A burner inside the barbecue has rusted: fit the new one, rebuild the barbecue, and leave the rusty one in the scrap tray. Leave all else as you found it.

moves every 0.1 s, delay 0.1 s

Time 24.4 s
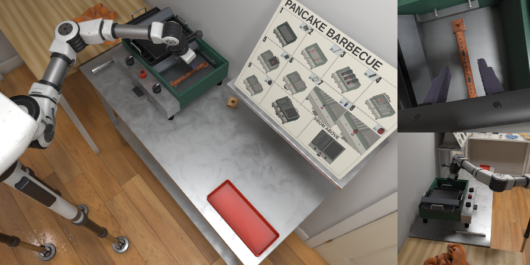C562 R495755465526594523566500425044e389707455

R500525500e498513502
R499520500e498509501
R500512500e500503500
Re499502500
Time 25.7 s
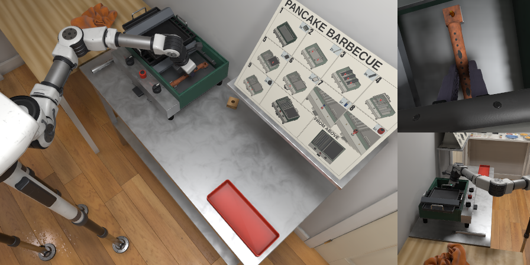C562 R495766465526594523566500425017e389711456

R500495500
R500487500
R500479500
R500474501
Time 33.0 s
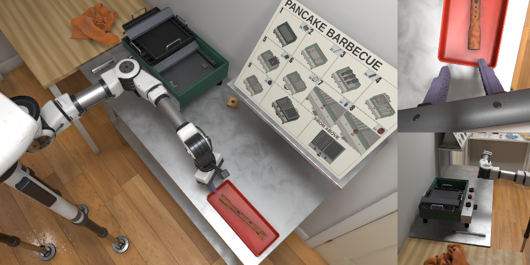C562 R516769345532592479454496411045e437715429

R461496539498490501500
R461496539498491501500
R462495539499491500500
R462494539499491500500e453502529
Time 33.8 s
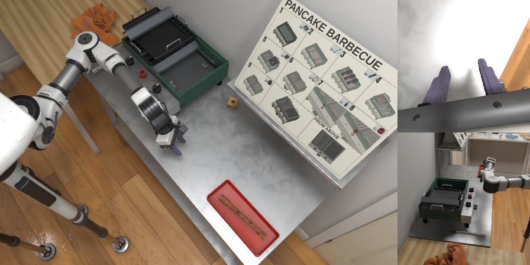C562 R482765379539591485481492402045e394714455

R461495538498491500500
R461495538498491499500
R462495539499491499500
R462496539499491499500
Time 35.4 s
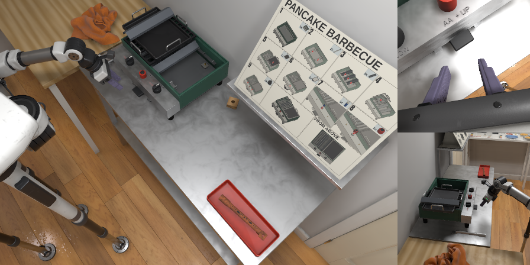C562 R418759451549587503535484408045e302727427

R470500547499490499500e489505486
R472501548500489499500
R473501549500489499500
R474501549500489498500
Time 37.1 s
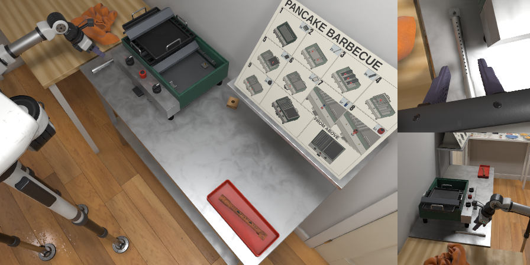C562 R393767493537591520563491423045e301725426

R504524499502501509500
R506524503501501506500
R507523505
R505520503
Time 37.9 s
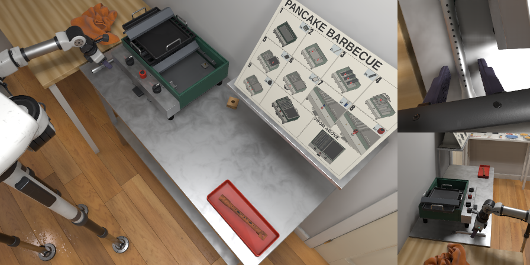C562 R396783494527594522563500422045e305728431

R500500500500500500460
R500500500500500500460
R500500500500500500460
hold
R500500500500500500460
hold
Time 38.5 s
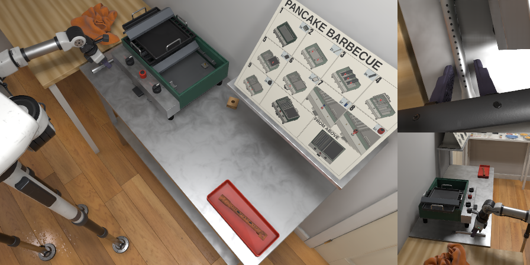C562 R396783494527594522563500422019e305728431

hold
hold
R500499500
R500493500
R500487500
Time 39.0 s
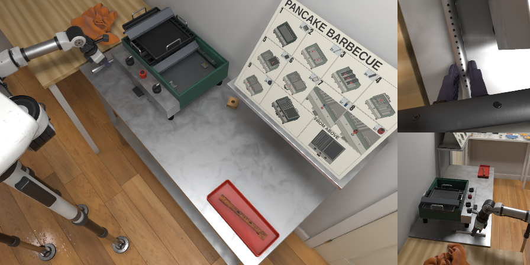C562 R396782494526594522563500422017e305727431

R500483500
R500482500
R500489500
hold
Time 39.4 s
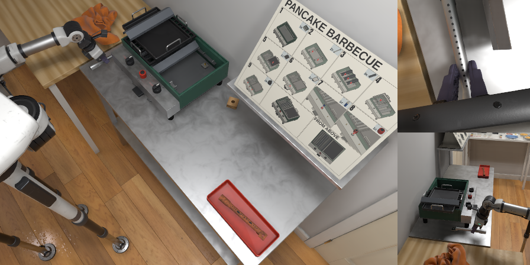C562 R396775494526594522563500422017e305724431

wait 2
R500499500
R499492503
R498480509
R497468515
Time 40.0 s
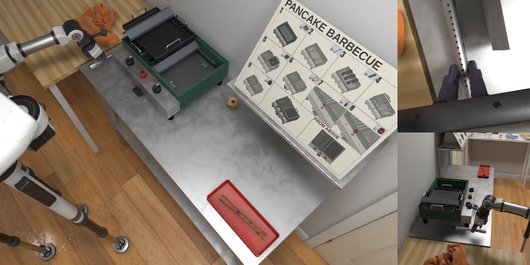C562 R396773495527594522563500422017e305722431

R497458520500499500500
R497451523e511480510
R497449523
R501449520
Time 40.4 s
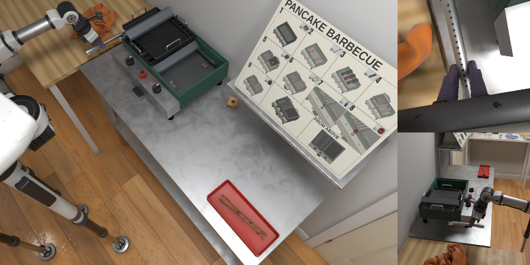C562 R395754503527594522563500422017e310713435

R509449515
R519450508500499500500
R527453502
R534459495
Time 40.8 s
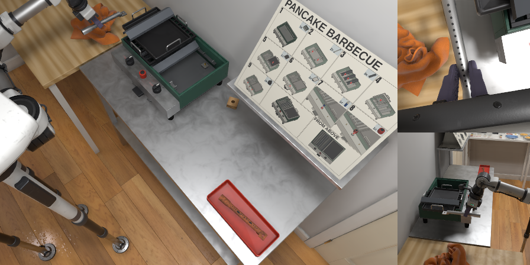C562 R400732508527594521564499423017e319701441

R540467489
R544474483501499500500
R547481479
R548487476
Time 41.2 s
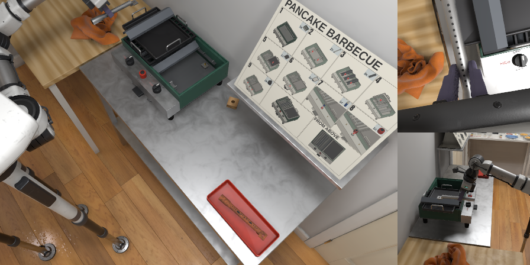C562 R415720504526594522564500423017e328694444

R548493474
R548498473
R547501471
R547504471
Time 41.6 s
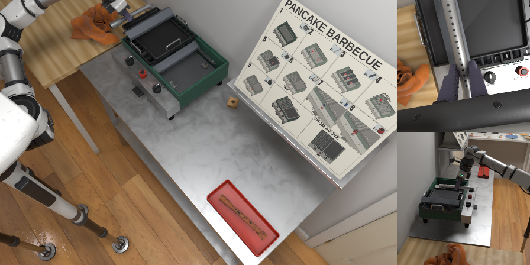C562 R436716492526594522564500423017e341688448

R546507471500499500500e533498508
R546511471e536511512
R545515471e537513511
R544518471
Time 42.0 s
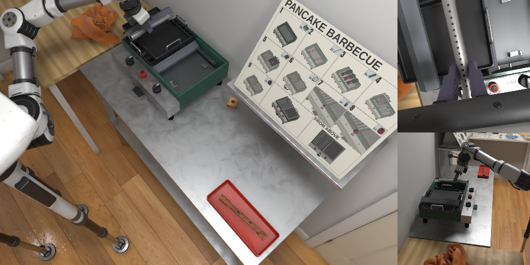C562 R459720478526594522565500424017e360689453

R543520472
R541523473
R539528475
R533532478
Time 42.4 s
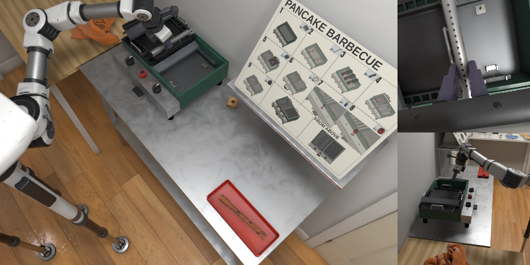C562 R475728467525594523565501424017e372690453

R526533483
R517533489
R508533494
R502531497
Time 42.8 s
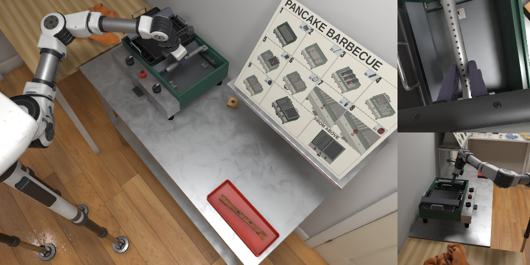C562 R488745459526594523565500424017e383697455

R500528499
R500521500
R500510500
hold
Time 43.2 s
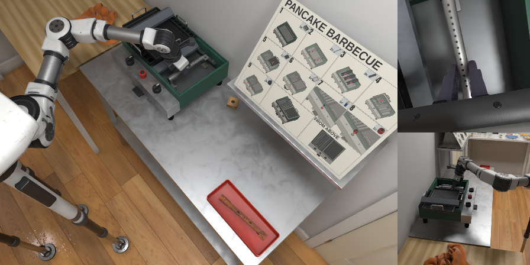C562 R488755459526594523565500424017e383701456

hold
R499506500
R499514500
R499516500
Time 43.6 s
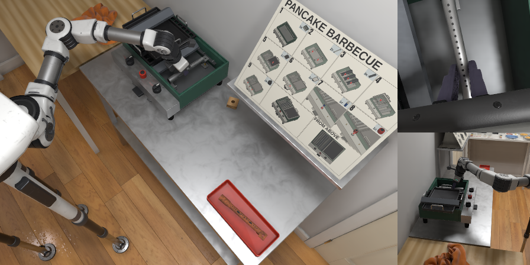C562 R488757459526594523565500424017e383702456

R499514500
R500511500
R500509500
R500508500
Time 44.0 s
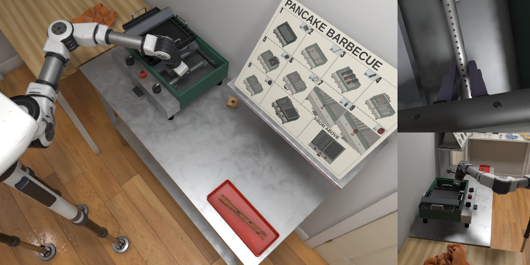C562 R488763459526594523565500424017e383705456

R499508500
R500505500
hold
hold
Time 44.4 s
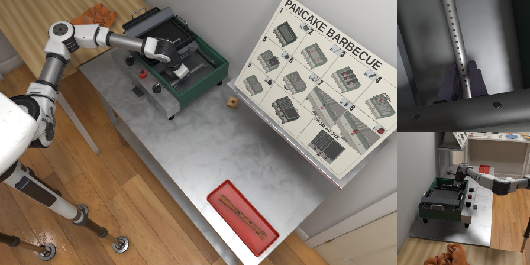C562 R488766459526594523565500424017e383706456

R500500500500499500528
hold
hold
hold
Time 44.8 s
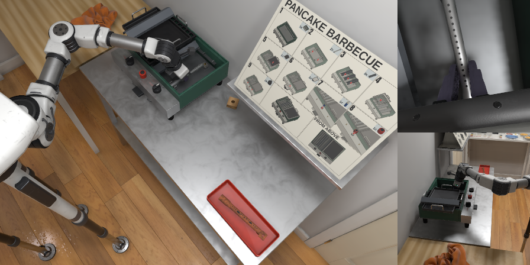C562 R488766459526594523566500425017e383706456

hold
hold
R500498500
R500487500
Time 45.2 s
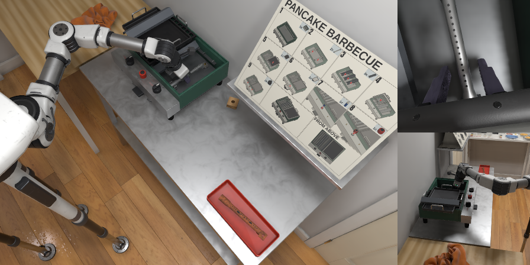C562 R488766459526594523566500425045e383706456

R500474500
R500463500
R500458501500500500529
R501455502
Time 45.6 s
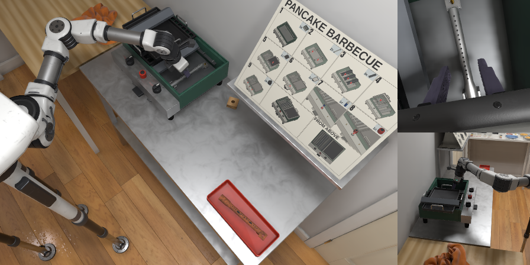C562 R488751459526594523566500425045e382699455

R501455504500500499500
R500455510501500498500
R497456519502500498500
R490464530503500498500
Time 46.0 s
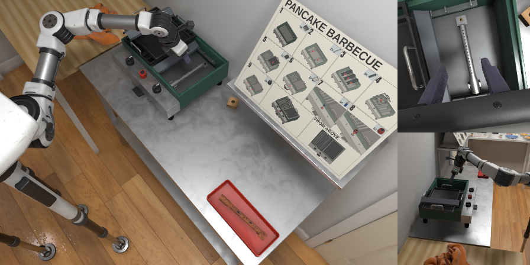C562 R488734462528593524566500425061e382692453

R482475539503500498500
R476486545502500498500
R474492546502500497500e476508504
R473496546e477511504
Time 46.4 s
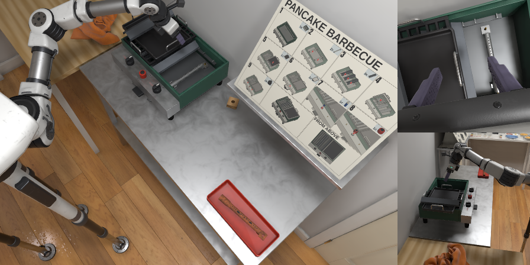C562 R478724482531591527566500425074e372691454

R472499546502500498500
R472498547
R473498547502500499500
R474497546502500498500
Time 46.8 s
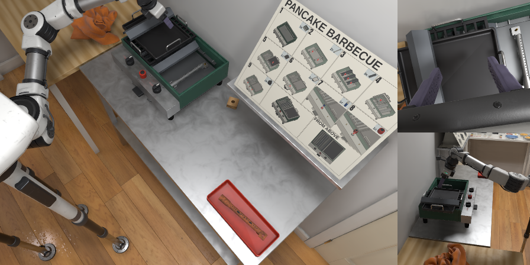C562 R467723500533590529566500424074e366694455

R475495543
R478495535501500499500
R485497525
R492499514
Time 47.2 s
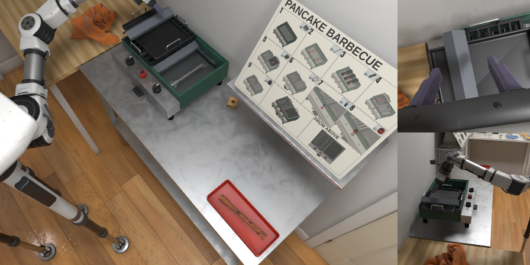C562 R457721518536589530565499424074e362696455

R498499505501499500500
hold
hold
R495511495498500502500
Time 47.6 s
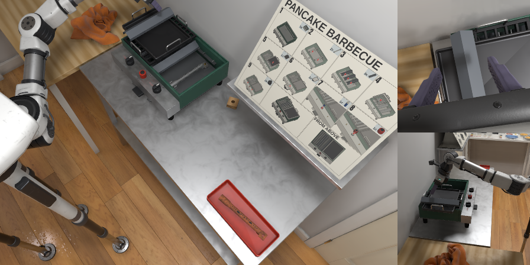C562 R456721519535588531566500425074e363696455

R489522490495500505500
R486530487494500507500
R486532487494500507500
R490530492
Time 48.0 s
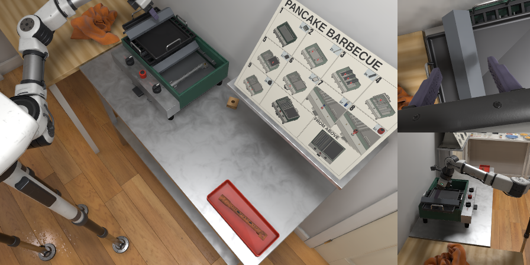C562 R452730515528593525566500425074e360698455

R496524497498500502500
R499518499
R501514499
R500508500
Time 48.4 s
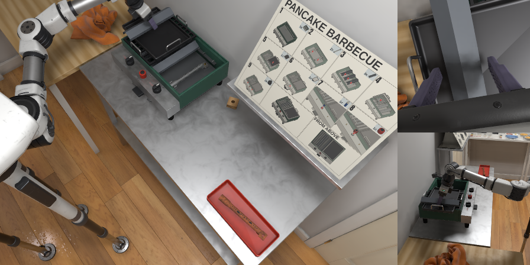C562 R450741513525594522566500425074e358703456

R500503500
hold
R500500500500500500460
R500499500500500500460
R500499500500500500460
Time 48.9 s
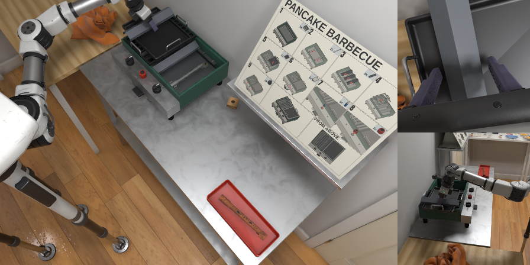C562 R450742514525594522566500425074e358703456

R500500500500500500460
R500500500500500500460
R500500500500500500490
R500499500500500500490
R500493500500500500490
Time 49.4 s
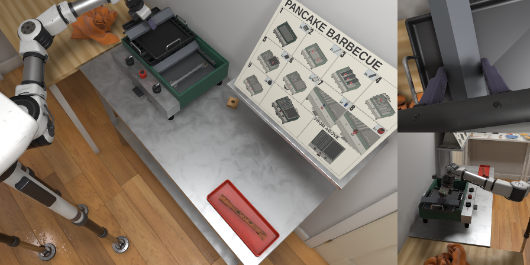C562 R450742514526594522566500425053e358703456

R500487500
R500482500
R500482500
R500488500
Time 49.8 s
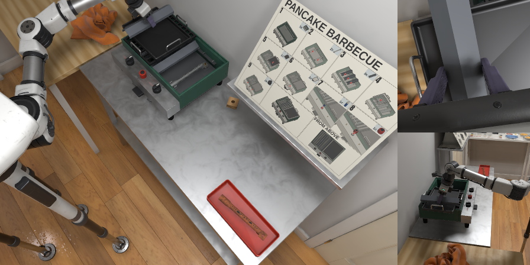C562 R450736513526594522566500425053e359700456

hold
R500499500
hold
R501498499
R503491496
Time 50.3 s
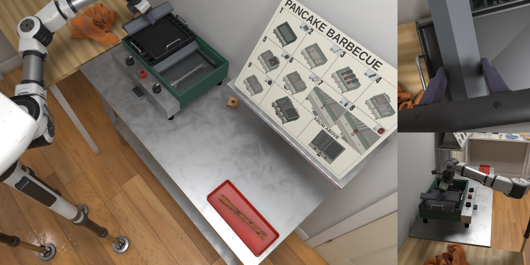C562 R450734514526594522566500425053e359699455

R508484491
R517487481
R526494471
R531499465
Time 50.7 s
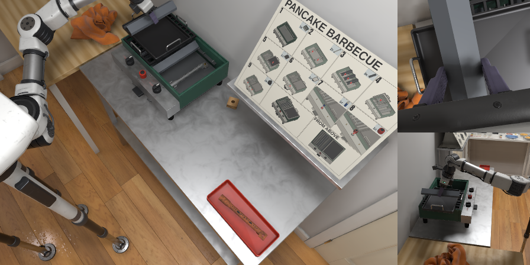C562 R457729506525594522566500425053e363696455

R534500461
R535499460
R535499460
R535499460e524499499
